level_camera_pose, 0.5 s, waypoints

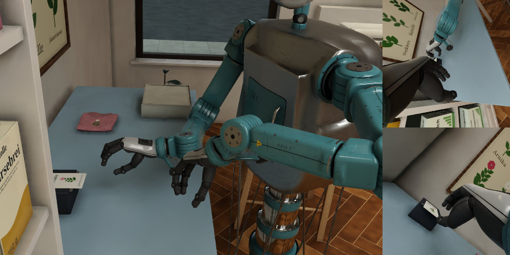R -197 586 925, -71 70 -5, -70 -71 -4, 30, tips 15 25 124, 21 70 126, 4 70 125. L 20 523 715, -24 95 -19, 58 -2 -81, 39, tips 15 -20 124, 21 -74 125, 4 -74 125. Base. Camera 710, 2 44 90, 100 -5 0
R451647481429570495430429496030t500500500i500500500m500500500 L505631429476595481558498419039t500500500i500500500m500500500 B500500500

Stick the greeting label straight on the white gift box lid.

R437657479415552494448414497030
